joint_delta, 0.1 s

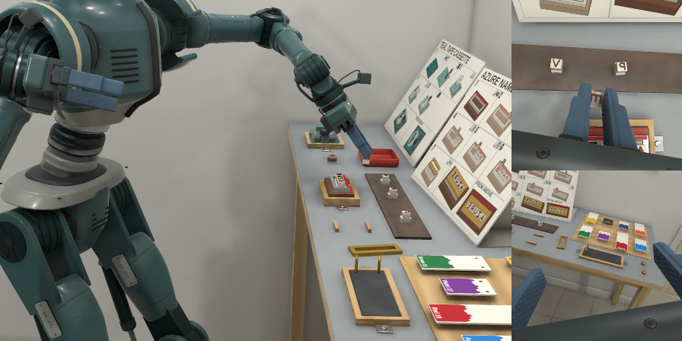R joints -8 32 73 142 -73 90 -38, 290 -345 315, 82 53 -24, 57 -72 39, 110. L joints 84 69 -97 120 -135 69 77, 496 319 98, 58 15 -80, 24 -97 0, 13. Torso joints 411. Base. Camera 930 -1292 554, -38 88 -29, 91 40 3

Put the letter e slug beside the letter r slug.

R500501500500500500501500 L511582485520581345253496 B500500500
